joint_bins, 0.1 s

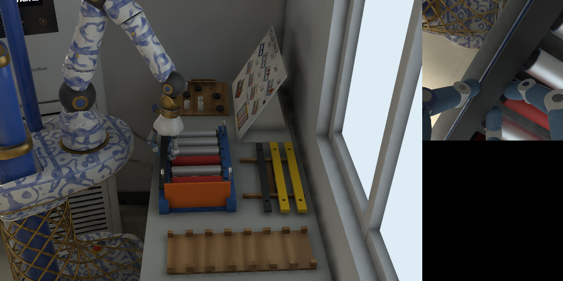R joints 9 13 -36 136 10 41 -26, 262 -187 78, -10 8 -99, 89 -45 -12, 27, tips 0 -23 146, 17 12 145, -17 12 145. Torso joints 493. Base. Camera -302 -1437 1071, 41 71 -57, 87 -50 0

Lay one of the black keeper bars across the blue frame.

129 130 129 128 130 126 126 22 128 128 128 128 128 128 128 128 128 128 128 128 128
